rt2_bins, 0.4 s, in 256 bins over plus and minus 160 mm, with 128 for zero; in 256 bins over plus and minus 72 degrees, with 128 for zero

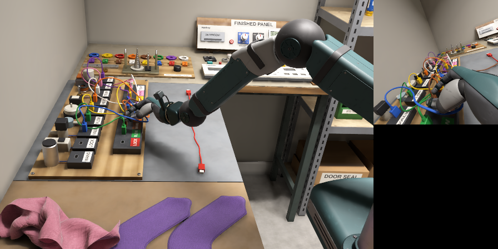R 555 607 68, 3 89 -45, 100 -3 1, 6, tips 16 31 124, 16 61 125, 6 43 72. Base. Camera -442 523 608, 87 -9 -49, -7 -100 6

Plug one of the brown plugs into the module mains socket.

0 128 128 128 128 128 128 219 128 128 128 127 131 128 128 128 129 128 128 128
